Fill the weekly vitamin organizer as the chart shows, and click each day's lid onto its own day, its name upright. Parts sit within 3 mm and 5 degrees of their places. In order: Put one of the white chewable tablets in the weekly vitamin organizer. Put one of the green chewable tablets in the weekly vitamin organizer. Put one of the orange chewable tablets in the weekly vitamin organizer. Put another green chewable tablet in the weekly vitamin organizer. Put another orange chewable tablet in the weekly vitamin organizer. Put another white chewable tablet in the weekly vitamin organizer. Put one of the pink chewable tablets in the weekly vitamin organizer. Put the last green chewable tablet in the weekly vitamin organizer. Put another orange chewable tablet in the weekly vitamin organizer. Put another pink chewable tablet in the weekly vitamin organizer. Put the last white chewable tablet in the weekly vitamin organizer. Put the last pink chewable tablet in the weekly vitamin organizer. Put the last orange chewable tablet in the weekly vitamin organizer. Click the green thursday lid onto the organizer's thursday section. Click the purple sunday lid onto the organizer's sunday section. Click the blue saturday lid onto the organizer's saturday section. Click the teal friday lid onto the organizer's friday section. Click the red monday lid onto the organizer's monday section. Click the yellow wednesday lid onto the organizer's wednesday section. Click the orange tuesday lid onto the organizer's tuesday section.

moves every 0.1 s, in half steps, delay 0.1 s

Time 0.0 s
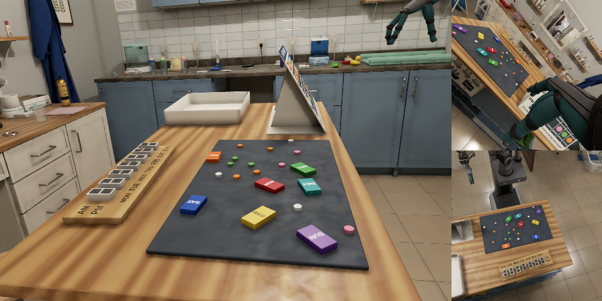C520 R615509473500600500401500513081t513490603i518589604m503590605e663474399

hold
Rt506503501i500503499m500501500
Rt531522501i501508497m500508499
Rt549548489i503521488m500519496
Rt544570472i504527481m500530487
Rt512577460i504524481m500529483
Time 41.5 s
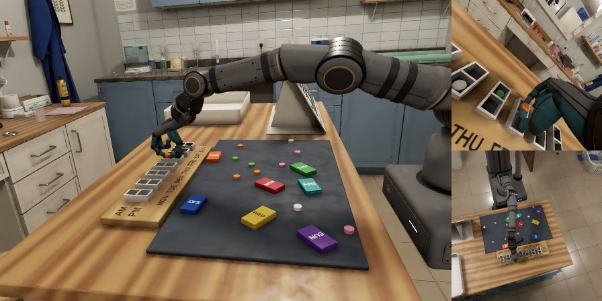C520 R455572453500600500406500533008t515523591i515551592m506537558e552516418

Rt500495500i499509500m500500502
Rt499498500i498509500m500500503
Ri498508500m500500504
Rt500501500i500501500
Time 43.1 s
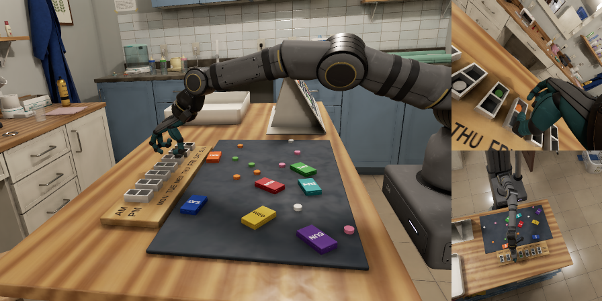C520 R456570453500600500406500535018t514518590i514561592m506537562e554513417

R629488507500562500500
R643494509500570500500e559426395
R652498510500574500500e558446393
R645502510500572500500e551466400
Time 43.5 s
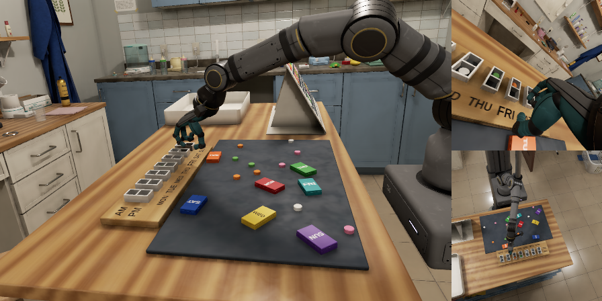C520 R473567454500600500420500560019t514518590i514561592m506537562e561498404

R635512509500566500500e543484412
R609522508501552498500
R576534507501536498500
R544534505
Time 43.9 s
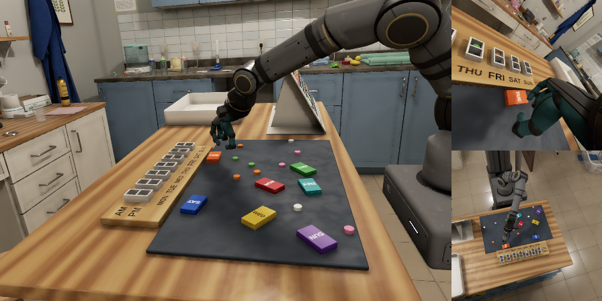C520 R493569455499600500445500583019t514518590i514561592m506537562e569494390

R521526503
hold
hold
hold
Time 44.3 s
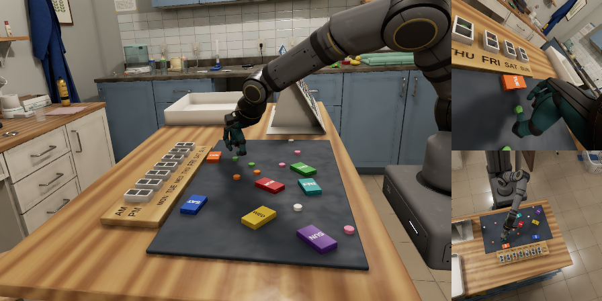C520 R499573455500600500452500588019t514518590i514561592m506537562e569495387

hold
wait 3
R502512501t500505500i500495500
R502522501
R502528501i500495500
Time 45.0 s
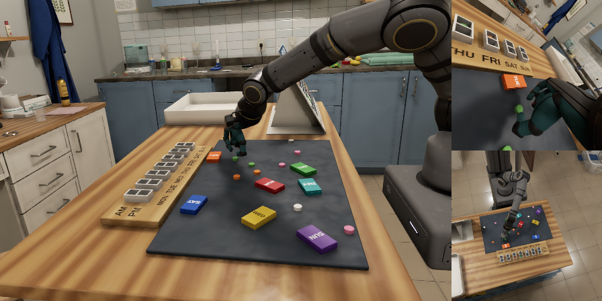C520 R499574455500600500452500588018t514518590i514560592m506537562e569495387

R502526501i501495500
R502518501i500495500
Rt500502500i500495500
Rt501503500i501495500
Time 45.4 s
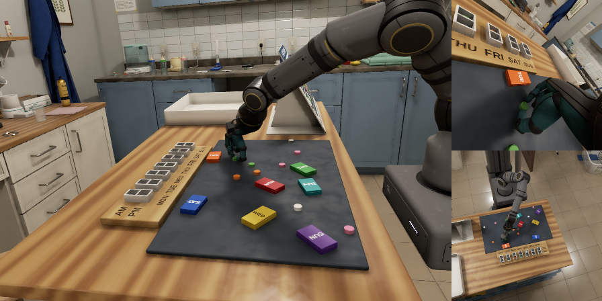C520 R499578455500600500452500588010t514523590i515554592m506537562e568497387

Rt501503500i501495500
Rt501504500i501495500
Rt500501499i500498499
Ri500498498m500500498
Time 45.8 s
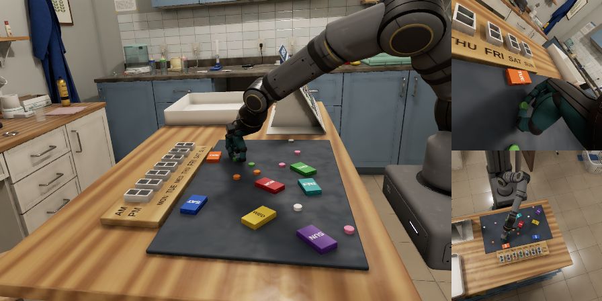C520 R499578455500600500452500588006t515525591i515550593m506537562e568497387

Rm500500497
Rt500503499i500497499
R499500502m500500497
hold
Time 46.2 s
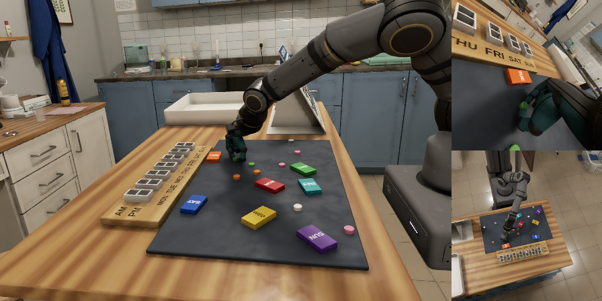C520 R499578455500600500452500588006t515525590i515550592m506537559e568497387

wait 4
R499502502
hold
hold
R495476502
R485452504498496499500
R450436512498478499500
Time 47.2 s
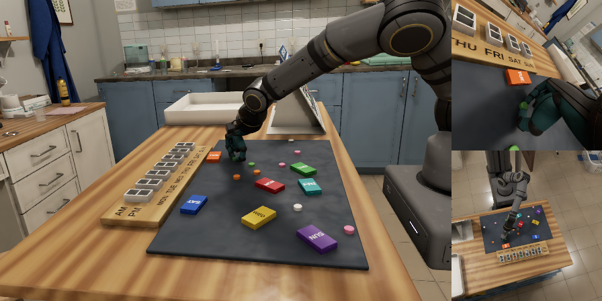C520 R499577455500600500452500588006t515525591i515549592m506537558e568497387

R414438524498456499500
R378454534500436500500
R358472540500426500500
R358486540501426503500
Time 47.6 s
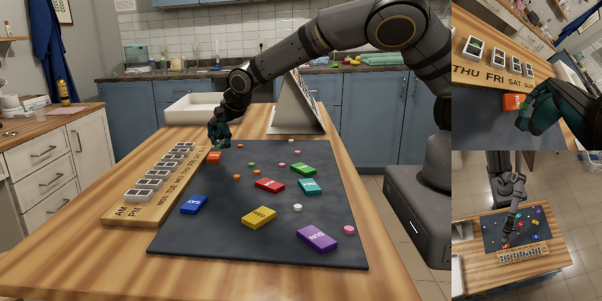C520 R483568459502600500430501572006t515525591i515550592m506537558e564496401

R368496538500432504500
R397508532500446504500
R427518524498462504500
R458518514
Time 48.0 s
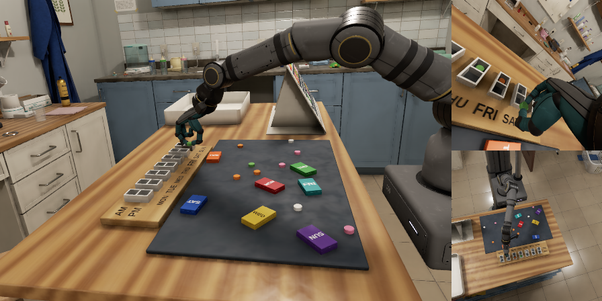C520 R467568464501600501413501549006t515525591i515550592m506537558e558503414

hold
hold
R497502501
hold
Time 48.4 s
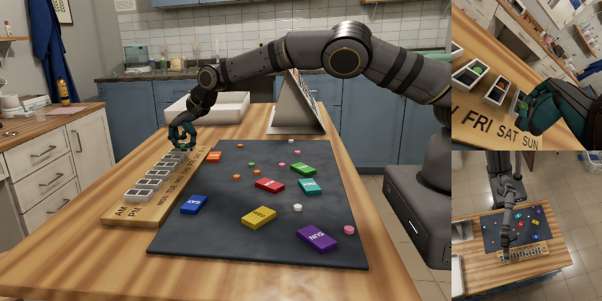C520 R463570465500600500410500543006t515525591i515550592m506537558e556509420

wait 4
R500502500
R500506500
R500510500
R500510500
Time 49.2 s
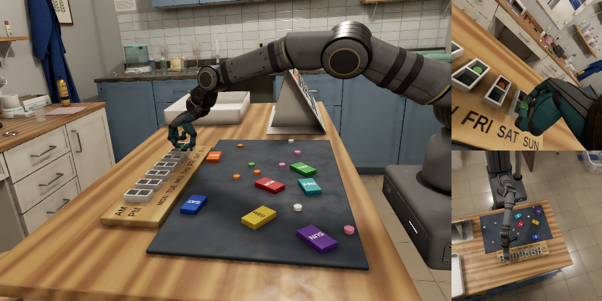C520 R463571465500600500410500543006t515525591i515550592m506537558e556509420

hold
hold
hold
Rt500501500
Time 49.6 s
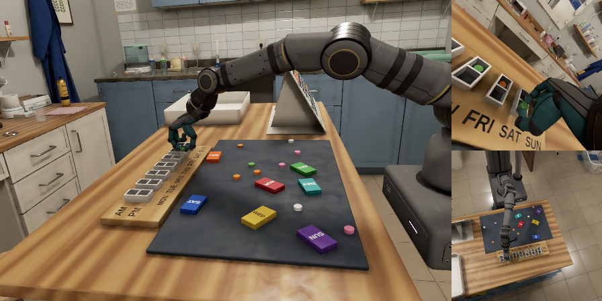C520 R463572465500600500410500543006t515525591i515550592m506537558e556509420

Ri500499500
Rt500499500i500501500
Rt500499500i500502500
Rt500498500i500502500
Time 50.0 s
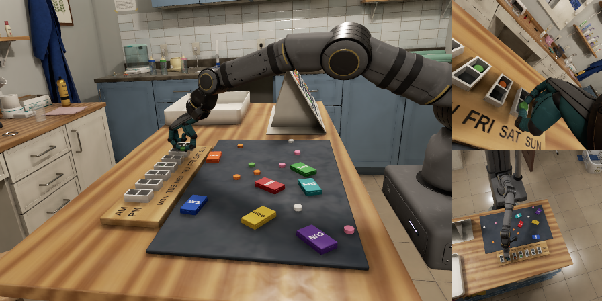C520 R463572465500600500410500543006t515524591i515550592m506537558e556509420

R499500502t500497500i500503500
Rt499494501i499508500m500500501
Rt499496500i498509500m500500503
Rt500499499i499509499m500500504
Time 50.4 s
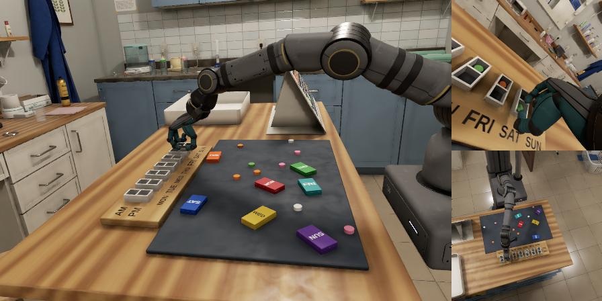C520 R463572465500600500410500543011t514521591i515553592m506537558e556510420

Rt500501499i499503499
R502498501i500499500
R502486501m500500501
R500472500
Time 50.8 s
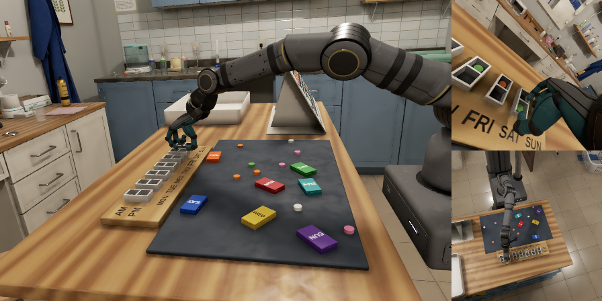C520 R463572465500600500410500543016t514520590i514560591m506537561e556510420

R500464500
R500464500
R502474501
hold
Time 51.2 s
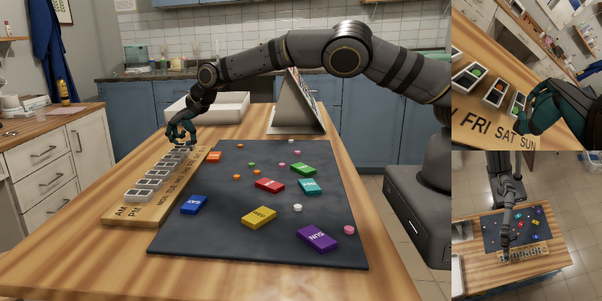C520 R463568465500600500410500543015t514520590i514559592m506537562e556508420

hold
hold
hold
hold
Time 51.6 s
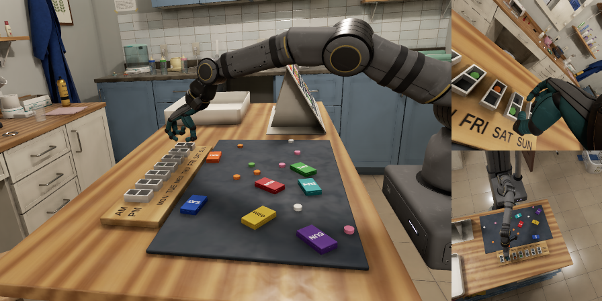C520 R463566465500600500410500543015t514520590i514559592m506537562e557508420

hold
B500505500
B500517500
B500530500
B500537500
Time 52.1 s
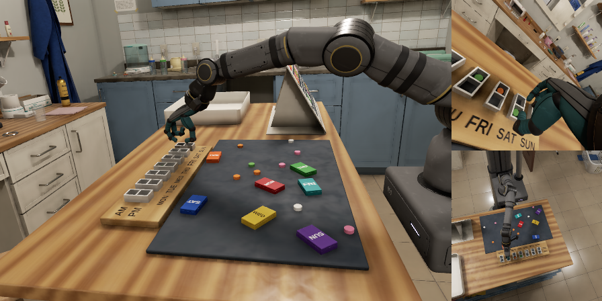C520 R463566461500600499410500543015t514520590i514559592m506537562e556508417

B500532500
B500517500
hold
hold
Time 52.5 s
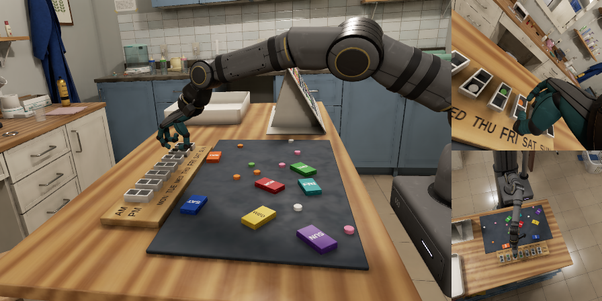C520 R461566449500600500410500543015t514520590i514559592m506537562e554508405

hold
hold
hold
hold
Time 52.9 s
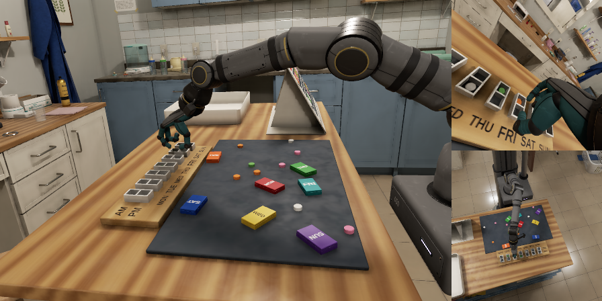C520 R461566450500600500410500543015t514520590i514559592m506537562e554508405

R520502490500498500500t500497500i500503500
R543504474500494500500
R579504453500488500500
R608504433500482500500
R633502418500478500500
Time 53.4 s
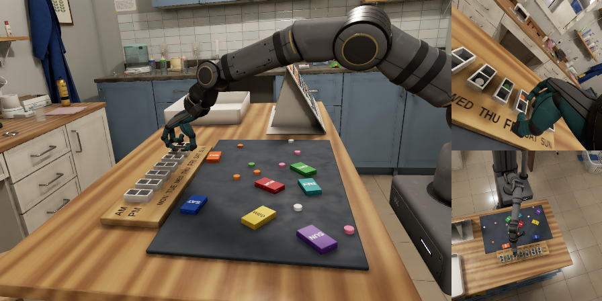C520 R466566447500600500409500541019t514518590i514561592m506537562e558501403

R646504409500476500500
R643510410499476497500
R630520419499478497500
R598532441499484497500
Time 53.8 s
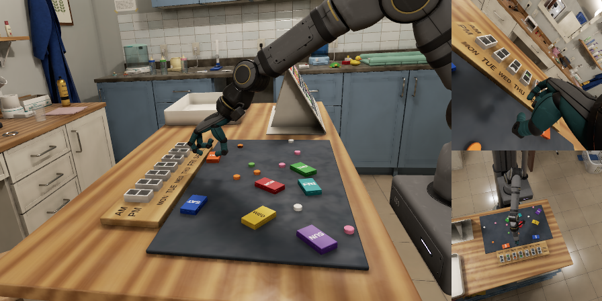C520 R486567435499600500405499530019t514517590i514561592m506537562e575484399

R563540463
R533534480
hold
hold
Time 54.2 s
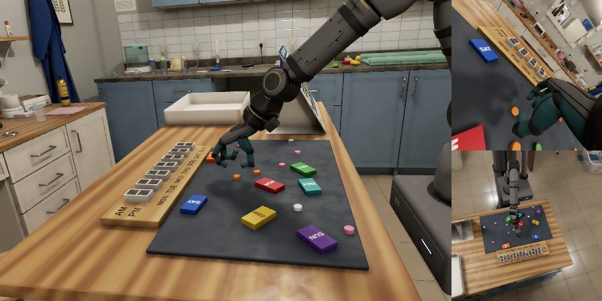C520 R498572427499600500403499524019t514517590i514561592m506537562e583479400

hold
hold
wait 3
R500512500t500505500i500495500
R502522501
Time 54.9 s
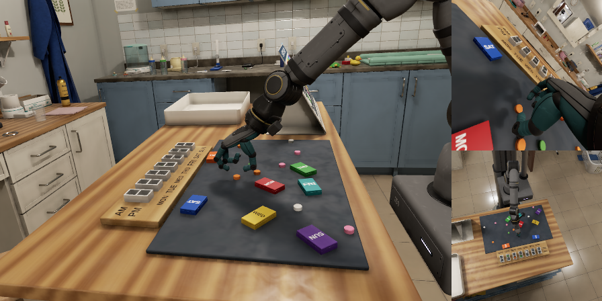C520 R499573427500600500403500524019t514517590i514561592m506537562e583479400

R502530501i500495500
R501528503i501495500
R499518502i501495500
Rt501501500i501495500
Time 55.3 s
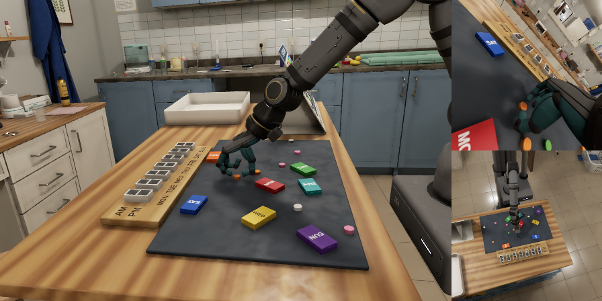C520 R499577427500600500403500524012t514522590i514556592m506537562e582480402

Rt501503500i501495500
Rt500504500i500495500
Rt500504500i500495500
Rt500500499i500499499
